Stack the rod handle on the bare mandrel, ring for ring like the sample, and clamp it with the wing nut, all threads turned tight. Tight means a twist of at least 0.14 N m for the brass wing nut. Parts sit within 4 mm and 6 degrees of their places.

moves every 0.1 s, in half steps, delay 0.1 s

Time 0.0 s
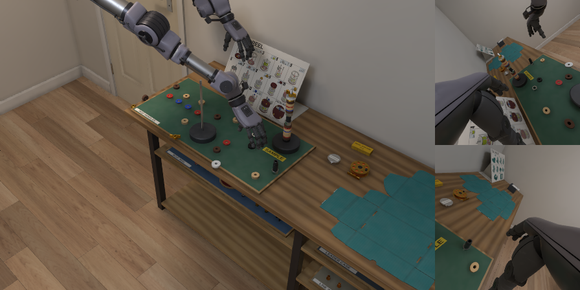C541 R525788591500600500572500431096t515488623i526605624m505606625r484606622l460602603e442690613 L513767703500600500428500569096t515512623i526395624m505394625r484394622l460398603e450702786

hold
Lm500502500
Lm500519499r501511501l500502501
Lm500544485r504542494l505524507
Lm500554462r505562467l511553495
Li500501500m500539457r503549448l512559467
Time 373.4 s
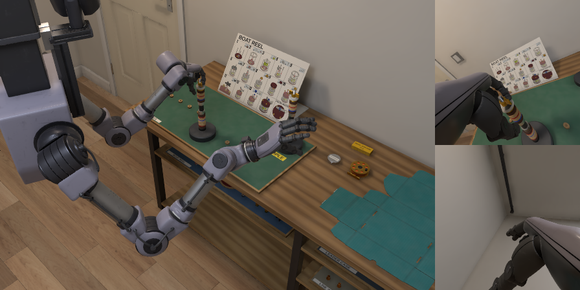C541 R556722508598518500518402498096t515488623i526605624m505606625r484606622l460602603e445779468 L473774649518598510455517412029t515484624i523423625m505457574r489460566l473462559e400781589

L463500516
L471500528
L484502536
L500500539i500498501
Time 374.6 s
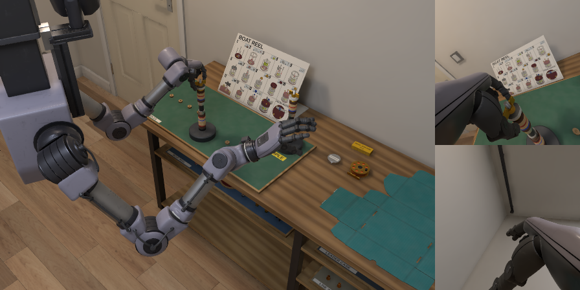C541 R556722508598518500518402498096t515488623i526605624m505606625r484606622l460602603e445779468 L475774656517598509455516412029t515484624i523422626m505457574r489460566l473462559e401779596

L486502463i500502500
L472502471
L461502483i500504500
L461500500i499505500
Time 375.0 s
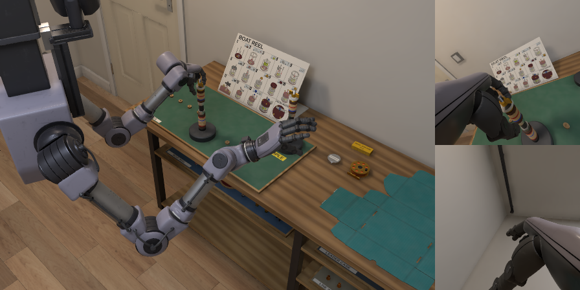C541 R556722508598518500518402498096t515488623i526605624m505606625r484606622l460602603e446779468 L473774649518598510455517412031t515484624i524419626m505457574r489460566l473462559e400781588

L464500515i499506500
L471500528i499505500
L482502537
L499500540
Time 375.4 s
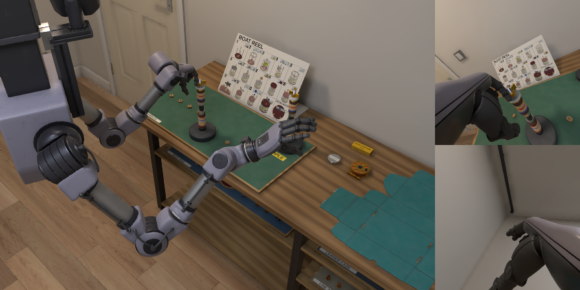C541 R556722508598518500518402498096t515488623i526605624m505606625r484606622l460602603e446779468 L467774650518598510455517412028t515484624i523424626m505457574r489460566l473462559e395784592

L515500539i500499500
L527500528i500497500
L535500515i500496500
L537500501i500495500
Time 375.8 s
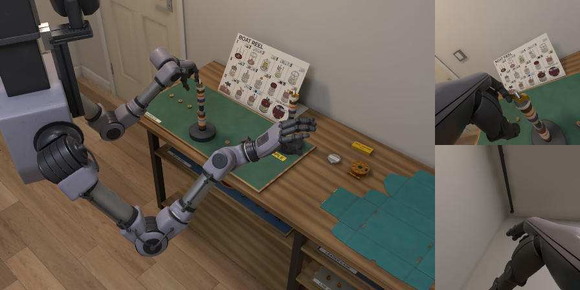C541 R556722508598518500518402498096t515488623i526605624m505606625r484606622l460602603e445779468 L468774659517598509455516412026t515484624i523428625m505457574r489460566l473462559e394782600

L531500488i500495500
L519498489498498501500
L510498500493492505500
L504498509491488504500i500499500
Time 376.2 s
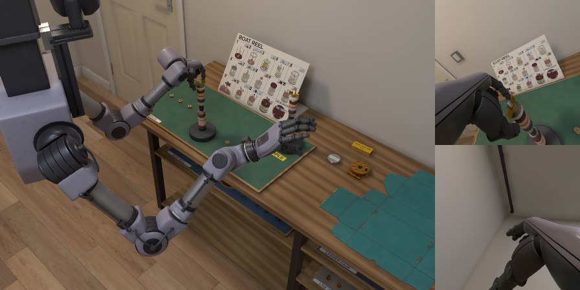C541 R556722508598518500518402498096t515488623i526605624m505606625r484606622l460602603e445779468 L474774658517598509455516412029t515484624i523423625m505457574r489460566l473462559e400779598

L502498510492486506500
L503496508492488506500t500497500i500503500
L503496505493490505500t500496500
L502498503493492505500t501488498i499510498m500500498r500500498l500500499
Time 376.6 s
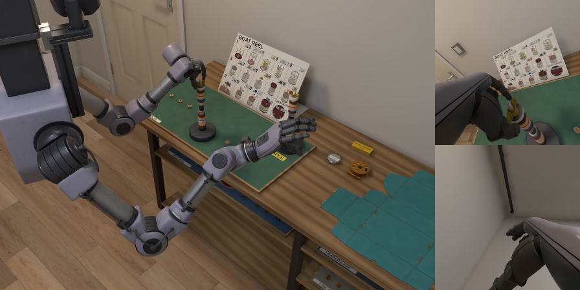C541 R556722508598518500518402498096t515488623i526605624m505606625r484606622l460602603e445779468 L475774659512599504463508407028t515483624i523423625m505457574r489460566l473462559e404776600

L501500502493496505500t500498500i500501500m500500501r500500501l500500501
L501498502495498503500t500498500i500502500m500500501r500500501l500500501
Lt500499501i500502501
L500498500498500501500
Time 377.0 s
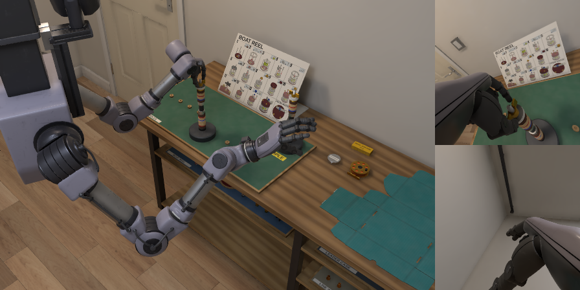C541 R556722508598518500518402498096t515488623i526605624m505606625r484606622l460602603e445779468 L475773660509600500467503406020t515477624i523427625m505457574r489460566l473462560e407774601

Lt500498500i500504500
Lt500494499i500505499m500500499r500500499l500500499
Lt500489498i499510498m500500497r500500497l500500497
Lt499500500i500499500m500500499r500500499l500501500
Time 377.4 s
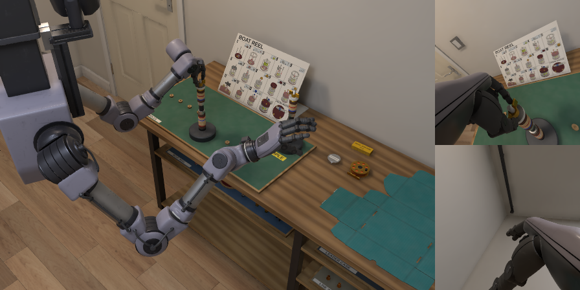C541 R556722508598518500518402498096t515488623i526605624m505606625r484606622l460602603e445779468 L475773660509600499467502406014t515474624i522433625m505456574r489460566l473462560e407773602

L501500502500508500500t499503500i500497501m500500501r500500501l500500501
L500500503500524500500t499505501i500495502
L500500503500536500500i500498501
L500500503500540500500t500501500
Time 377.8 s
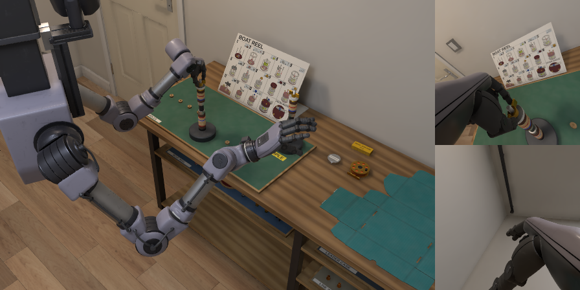C541 R556722508598518500518402498096t515488623i526605624m505606625r484606622l460602603e445779468 L475773660509600498459502409014t515474624i522432626m505456574r489460566l473462559e406774603

L500500503500540500500i500501500
L500500503500540500500
L501500502499540498500
L501500502499540498500t499499500
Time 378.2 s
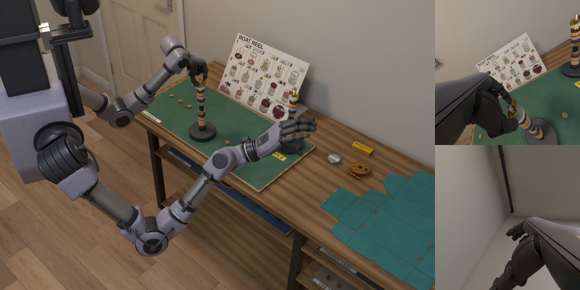C541 R556722508598518500518402498096t515488623i526605624m505606625r484606622l460602603e446779468 L476773660508600496435502424016t516475624i522432626m505456574r489460566l473462559e401774609

L501500502500540500500
L501500502500540500500i500500499
L501500502498540501500
L501500502500540500500
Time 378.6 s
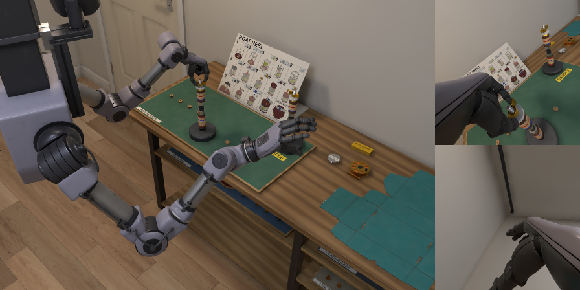C541 R556722508598518500518402498096t515488623i526605624m505606625r484606622l460602603e445779468 L476773660506600494416502447015t515475624i522432626m505456574r489460566l473462559e396773617

L501498502499540498500t499499500
L501500502499540498500
L502500503500538500500
L502498503500540500500t498499499i500501500
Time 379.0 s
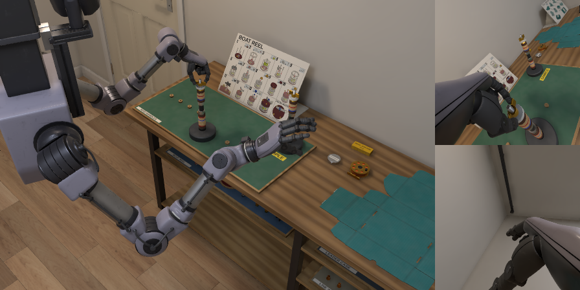C541 R556722508598518500518402498096t515488623i526605624m505606625r484606622l460602603e445779468 L476773661504600492404502473016t516475625i522432625m505456574r489460566l473462559e392770624

L502498503500538500500
L502500503500534500500
L502498503500530500500t498496499i500503499
L502498503500528500500t498491498i499507498m500500498r500500498l500500498
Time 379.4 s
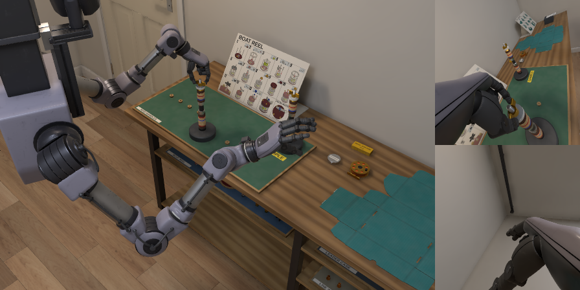C541 R556722508598518500518402498096t515488623i526605624m505606625r484606622l460602603e445779468 L476773661502600491400502498016t517476624i522431625m505456574r489460566l473462559e393766629

L502498503500530500500t499487497i499511497m500500497r500500497
L502498503500532500500t499484496i499514496m500500497r500500497l500500497
L504498502500526500500m500500497r500500497
L504498502500518500500t497487497i499510497m500500497r500500497l500500498
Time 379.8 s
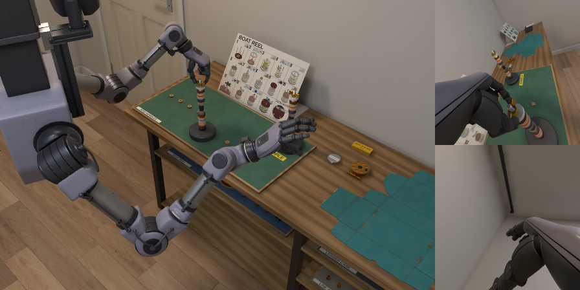C541 R556722508598518500518402498096t515488623i526605624m505606625r484606622l460602603e445779468 L477773661500600491403502522013t519474624i522434625m505456571r489460563l473462557e395762632

L503498500500512500500t496488497i499509498m500500497r500500497l500500498
Lt495489497i499508498m500500497r500500497l500500498
L502498499500504500500t495490498i500507499m500500497r500499497l500499498
Lt495492499i500505499m500500497l500499498
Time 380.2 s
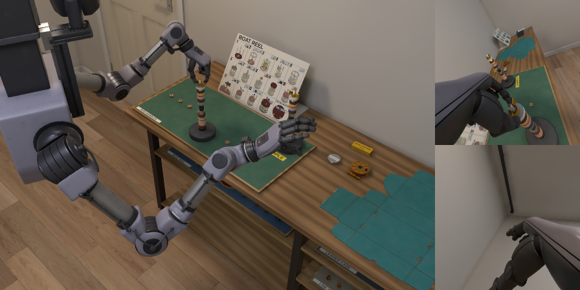C541 R556722508598518500518402498096t515488623i526605624m505606625r484606622l460602603e445779468 L477773661499600491405502530014t521474624i522434625m505456567r489460559l473462554e397760632

Lt495493499i500504499l500499498
L500500500500500500500t495496499i500502499l500500499
L500500500500496500500t494508500i501490501m500500504r500500503l500501503
L500500500498490501500t494521500i502477501m500500506r500501506l500501505
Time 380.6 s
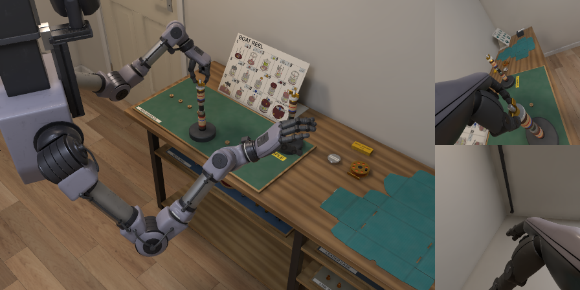C541 R556722508598518500518402498096t515488623i526605624m505606625r484606622l460602603e445779468 L477773661499600491405502530015t521475625i522434625m505456565r488459557l473461552e396760632

L500500497498484501500t494525500i502474501m500499507l500501505
L499498498500478500500t497520499i502482499m500500506r500501506l500500504
L498496497499472498500t499509499i501493499
L498490497499470498500t500502500r500500502
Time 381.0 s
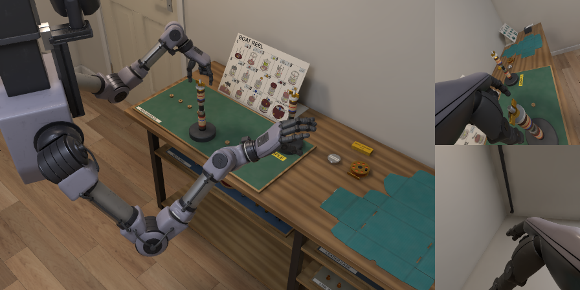C541 R556722508598518500518402498096t515488623i526605624m505606625r484606622l460602603e445779468 L477773661500600491402502518052t515499625i525408626m505456572r489460564l473462558e395762631

L497480500500470500500
L498468501500474500500i500501500
L497456502500480500500
L486450512500484500500
